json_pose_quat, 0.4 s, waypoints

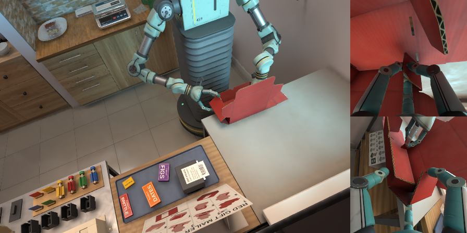R 431 -102 848, 60 74 -29, 78 -48 40, 94, tips 0 -55 146, 47 27 147, -48 28 147. L 525 123 824, 30 -11 -95, -30 93 -20, 0, tips 0 6 145, 5 -6 146, -5 -6 146. Base. Camera 1108 -426 1802, -57 6 -82, 32 93 -16
{"right": {"position": [0.431, -0.102, 0.848], "rotation": [0.136, -0.636, -0.490, -0.581], "gripper": 0.094, "thumb": [0.000, -0.055, 0.146], "index": [0.047, 0.027, 0.147], "middle": [-0.048, 0.028, 0.147]}, "left": {"position": [0.525, 0.123, 0.824], "rotation": [0.138, -0.167, 0.973, -0.078], "gripper": 0.000, "thumb": [0.000, 0.006, 0.145], "index": [0.005, -0.006, 0.146], "middle": [-0.005, -0.006, 0.146]}, "base": [0.000, 0.000, 0.000]}

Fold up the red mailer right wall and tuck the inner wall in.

{"right": {"position": [0.433, -0.101, 0.848], "rotation": [0.120, -0.645, -0.484, -0.579], "gripper": 0.064, "thumb": [0.000, -0.040, 0.145], "index": [0.029, 0.017, 0.144], "middle": [-0.030, 0.018, 0.145]}, "left": {"position": [0.523, 0.123, 0.803], "rotation": [0.134, -0.176, 0.972, -0.080], "gripper": 0.033, "thumb": [0.000, -0.018, 0.129], "index": [-0.025, 0.015, 0.117], "middle": [0.024, 0.014, 0.118]}}
